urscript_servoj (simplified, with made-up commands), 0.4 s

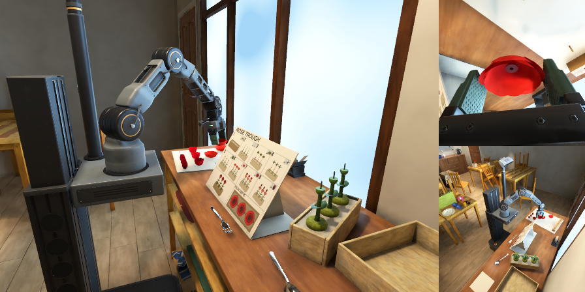R joints -33 40 91 -15 47 89, 508 253 157, 14 -14 -98, 71 70 1, 78. Torso joints 577. Base. Camera 91 -939 500, 32 90 -28, 94 -33 0
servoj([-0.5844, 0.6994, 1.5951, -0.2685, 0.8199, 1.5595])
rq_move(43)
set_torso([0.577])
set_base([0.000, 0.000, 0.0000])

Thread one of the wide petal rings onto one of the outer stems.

servoj([-0.4482, 0.4403, 1.6768, -0.2308, 0.9615, 1.3349])
rq_move(70)
